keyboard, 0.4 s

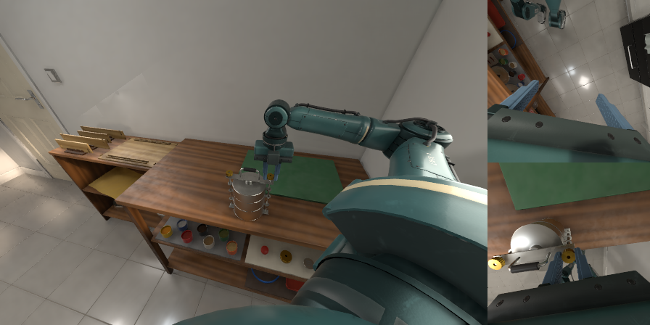R 89 354 413, 1 100 -1, 99 -1 -15, 24. L -464 215 5, 0 100 0, -79 0 -62, 110. Base. Head -38 36. Camera 549, 0 59 81, 100 0 0

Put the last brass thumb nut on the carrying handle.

R> f8 x24
